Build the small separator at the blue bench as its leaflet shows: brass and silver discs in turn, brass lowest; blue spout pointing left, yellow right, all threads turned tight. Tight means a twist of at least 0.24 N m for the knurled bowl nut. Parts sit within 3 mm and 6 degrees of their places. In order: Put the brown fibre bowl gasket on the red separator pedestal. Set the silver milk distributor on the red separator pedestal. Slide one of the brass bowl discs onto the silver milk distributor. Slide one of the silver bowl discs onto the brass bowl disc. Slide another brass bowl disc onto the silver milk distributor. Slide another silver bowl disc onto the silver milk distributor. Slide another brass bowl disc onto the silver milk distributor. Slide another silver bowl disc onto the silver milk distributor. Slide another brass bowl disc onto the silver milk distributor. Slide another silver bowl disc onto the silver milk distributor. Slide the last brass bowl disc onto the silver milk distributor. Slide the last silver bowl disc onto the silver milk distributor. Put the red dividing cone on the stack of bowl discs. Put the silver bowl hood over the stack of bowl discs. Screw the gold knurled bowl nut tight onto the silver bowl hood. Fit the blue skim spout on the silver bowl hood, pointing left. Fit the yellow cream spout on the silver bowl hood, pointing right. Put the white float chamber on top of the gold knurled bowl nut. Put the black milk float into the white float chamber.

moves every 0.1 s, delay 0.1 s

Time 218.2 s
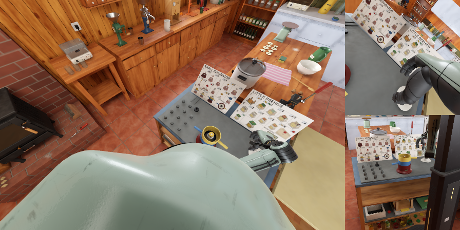C557 R635682313500600500557500582068t520513649i530599650m508600650r486548580e547656260

R539516490500519499500
R539521489500518499500
R539527490500518499500
R536534491500517499500
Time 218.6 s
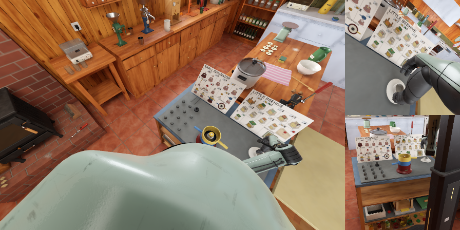C557 R650689309499600500575500566068t520513649i530599650m508600650r486548580e552653261

R529540493500514499500
R521543495499510498500
R511539497499506498500
R504530499
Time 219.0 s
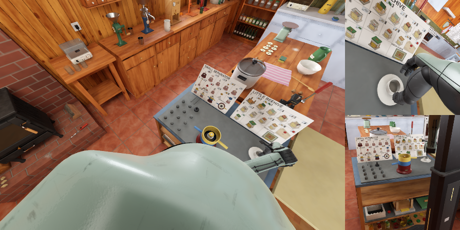C557 R664707305499600500588501548068t520513649i530599650m508600650r486548580e558650262

R500518500
hold
R499501500
hold
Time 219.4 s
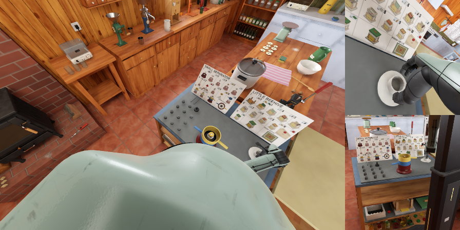C557 R665714305500600500588500547068t520513649i530599650m508600650r486548580e558650262

R500501500
R501508501
R502516502
R501519502
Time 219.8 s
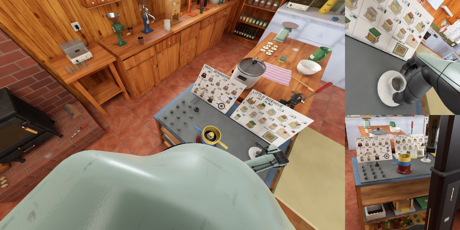C557 R665716305500600500588500547068t520513649i530599650m508600650r486548580e559649263

R500517501
R500510500
R500503500
hold
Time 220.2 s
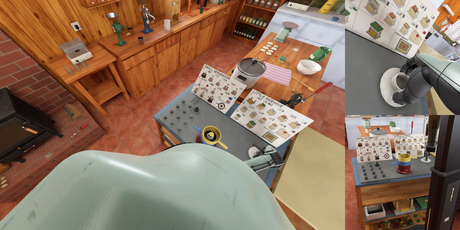C557 R665722305500600500588500547068t520513649i530599650m508600650r486548580e560648263

hold
Rt500503500i500497500m501497500
Rt500505500i500495500m501495500
Rt500505500
Rt500505500i501495500m500495500
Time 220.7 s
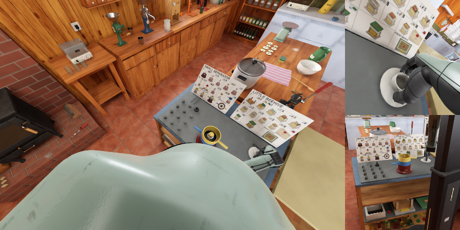C557 R666722305500600500588500547060t520516649i530595650m509596650r486548580e560649263

Rt500504500i501495500m500495500
Rt500504500i500495500m500495500
Rt500499500i500495500m499500500
Rt500504500i499498500m500498500
Rt500511499i499496499m500496499r500500497
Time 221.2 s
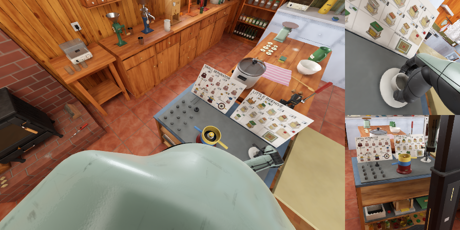C557 R666722305500600500588500547054t520518649i531591650m508593650r486548580e560649263

Rt501517498i499494499m500493498r500500496
R500494500
R500482500t501516498i500492499m499492498r500500497
R497468501r500500497
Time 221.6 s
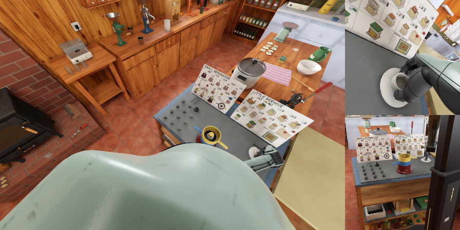C557 R665719305500600500588500547052t520520649i531591650m508592650r486548576e559649263

R491457502500499500500r500500497
R484453504500498500500i499492499r500501497
R475454507500497501500r500501497
R466459510500495501500
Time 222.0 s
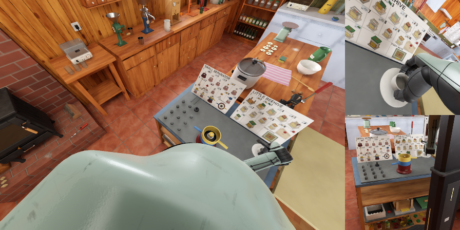C557 R659699307501600501587499549051t520520649i531590650m508591650r486549572e553653262

R460465511500494501500r500501497
R456471512500494501500
R452476514499493501500
R450480515499493502500r500501498
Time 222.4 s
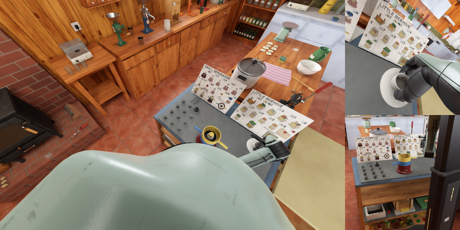C557 R642687311502600501583498555051t520520649i531590650m508591650r486550569e544656261

R449484515500493502500
R448487515500492501500
R447490515500492501500
R447492515500492502500
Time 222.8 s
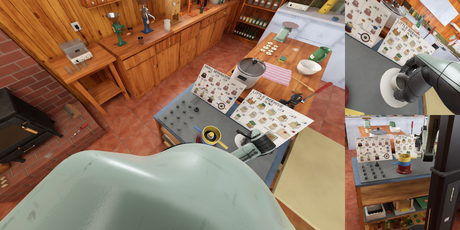C557 R617679318502600500576499565051t520520649i531590650m508591650r486551567e529661258

R447494515500492502500
R447495515500493501500
R447496515500493501500
R447498515500492501500
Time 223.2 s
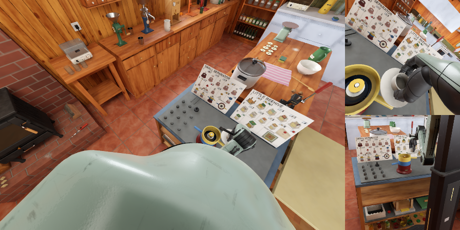C557 R593677325501600500568499573051t520520649i531590650m508591650r486551567e517663254

R449499515500492501500
R455499513500494501500
R463500510500495502500
R475501507500496501500
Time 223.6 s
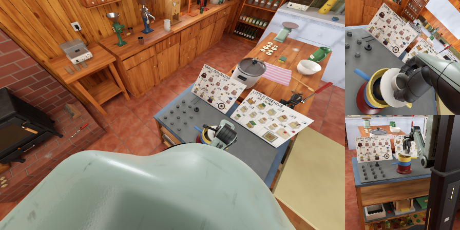C557 R574676330501600500561500579051t520520649i531590650m508591650r486551567e510664248

R489500504501498501500
R497500501
hold
hold
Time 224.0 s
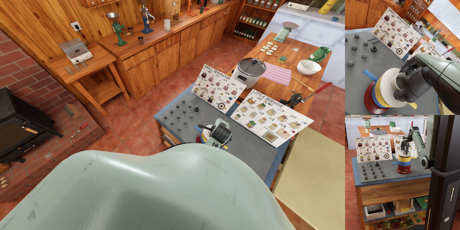C557 R571676331500600501560499580051t520520649i531590650m508591650r486551567e509664247

R500506501500500501500
R501511502500500502500
R501511501
R500508500
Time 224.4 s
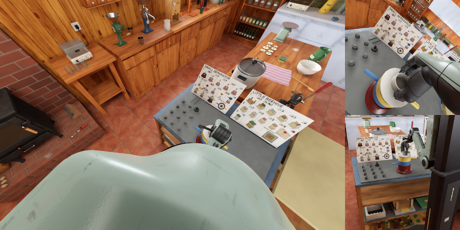C557 R571680331498600500560501580051t520520649i531590650m508591650r486551567e508664247

R500505500
R500501500
hold
hold
Rt500512498i500494499m500494499
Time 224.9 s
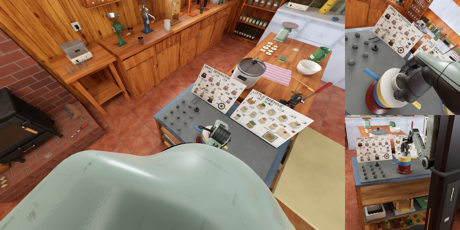C557 R571681331498600501560501580051t520520649i531590650m508591650r486551567e508664246

Rt500504500i500498500m500498500
Rt500499500i500501500m500501500
hold
Ri500501500m500501500
Rt500499500i500501500m500501500
Rt500497500i500503500m500503500
Rt500494500i500507500m500506500r500499504
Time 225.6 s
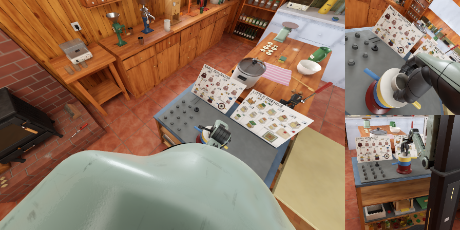C557 R571681331498600501560501580057t519517649i531593650m508594650r486551567e508664246

Rr500498507
Rt500497500r500498509
Rr500499507
Rt500501500r500499505
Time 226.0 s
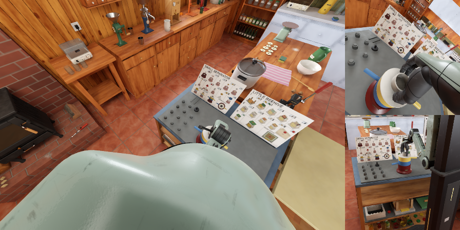C557 R571681331498600501560501580067t519513649i531599650m508599650r486549575e508664246

Rr500500503
R500499500r500500502
R500498500
R500492500
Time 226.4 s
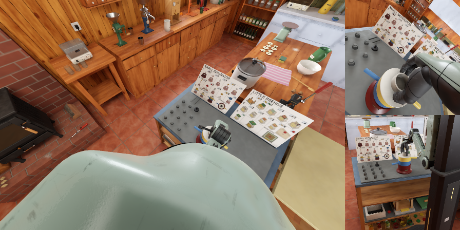C557 R571681331498600501560501580066t519514649i531599650m508599650r486549579e508664246

R500486500
R500483500
R500484500
R500490500
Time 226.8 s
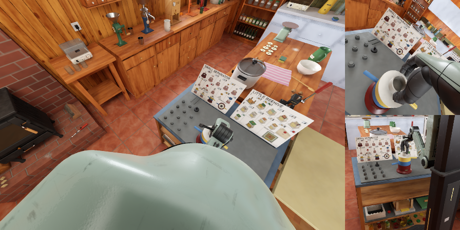C557 R571674331499600501560500580066t519514649i531599650m508599650r486549579e510664249

hold
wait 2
Rt500499500i499501500m500499500
Rt500494501i497508501m499488497
Rt500484501i494516501m499465476
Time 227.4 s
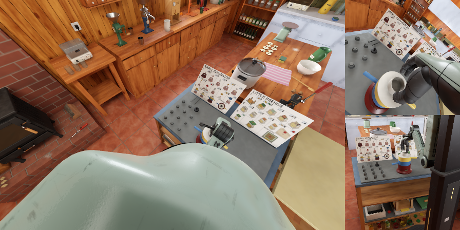C557 R571673331498600501560501580067t519512649i530601650m508596649r486549579e511664250

Rt500478499i491522499m500457454
Rt500480498i493514499m501469448
Ri494510497m501487464
hold
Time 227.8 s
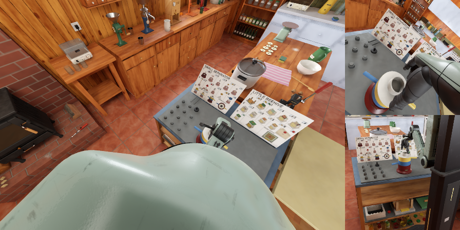C557 R571673331498600501560501580078t519490648i522621650m508554600r486549579e511664250

Ri499503499m500499495
Rm500500498
hold
hold
R498500511500499500500t500508501i499497501
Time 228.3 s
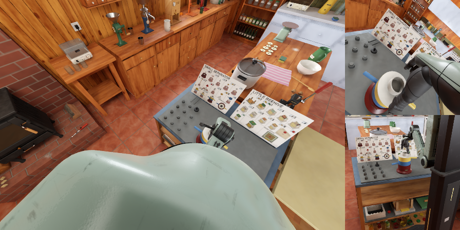C557 R571673331498600501560501580082t519487648i520625648m508552590r486549579e511664250

R496500524501498499500t500511501i499494501
R495500535501497499500t500513501i499491501
R494501542501497499500t500511500i500490501
R493502546501497499500t500511500i500490500
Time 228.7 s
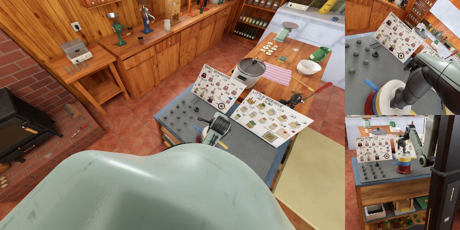C557 R569674343499600501557499582066t519500649i519617650m508552590r486549579e514663255

R493503548501496499500t500511500i500489500
R493504548502496499500t500512500i500489500
R492505549502496499500t500512500i500489500
R492508549502496499500t500510500i500489500
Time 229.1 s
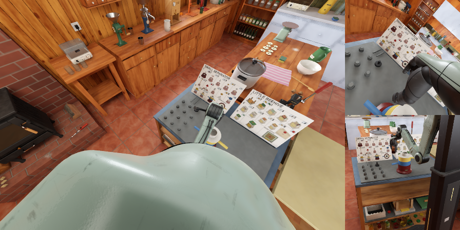C557 R565676367501600502552498586043t519515649i519602650m508552590r486549579e520661270

R493510548502496499500t500509500i500489500
R493513547503497499500t500508500i500489500
R493516546503497499500t500509500i501489500
R494520543502496499500t500505500
